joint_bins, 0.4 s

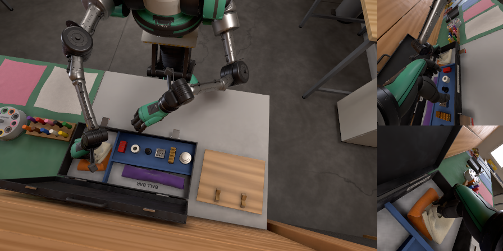R joints 101 12 -122 43 78 -81 109, 680 -246 862, 0 -1 -100, 27 -96 1, 0, tips 16 41 125, 18 53 126, 6 45 62, -10 43 56, -22 42 51. L joints 62 25 -38 98 70 -80 -17, 533 9 999, 6 -13 -99, -39 91 -15, 69, tips 15 -5 125, 21 -89 126, 4 -89 125, -13 -90 122, -28 -92 108. Torso joints 233. Base. Camera 789 183 1687, -35 -3 -94, -12 99 1

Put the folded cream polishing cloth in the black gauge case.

130 132 128 137 127 127 133 0 128 128 128 128 128 128 128 128 128 128 128 128 128 128 128 128 128 128 128 128 128 128 185 128 128 128 128 128 128 128 128 128 128 128 128 128 128 128 128 128 128 128
